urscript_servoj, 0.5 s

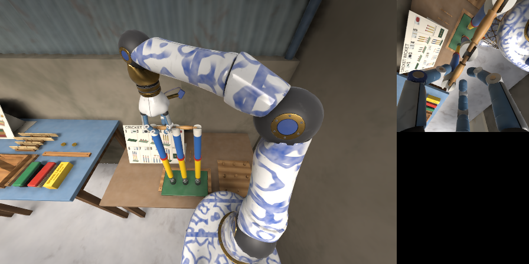R joints 10 20 75 82 -20 93 -117, 344 293 568, 0 -1 -100, -100 0 0, 31, tips 0 -34 146, 15 9 149, -16 10 149. Torso joints 576. Base. Camera 18 153 918, 66 2 -75, 2 -100 0
servoj([0.1782, 0.3490, 1.3153, 1.4262, -0.3409, 1.6257, -2.0428])
rq_move(200)
set_thumb([0.000, -0.034, 0.146])
set_index([0.015, 0.009, 0.149])
set_middle([-0.016, 0.010, 0.149])
set_torso([0.576])
set_base([0.000, 0.000, 0.0000])

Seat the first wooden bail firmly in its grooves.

servoj([0.1842, 0.3469, 1.3164, 1.4404, -0.3392, 1.6126, -2.0420])
rq_move(224)
set_thumb([0.000, -0.032, 0.146])
set_index([0.007, 0.004, 0.147])
set_middle([-0.007, 0.004, 0.147])
set_base([0.000, 0.000, -0.0001])
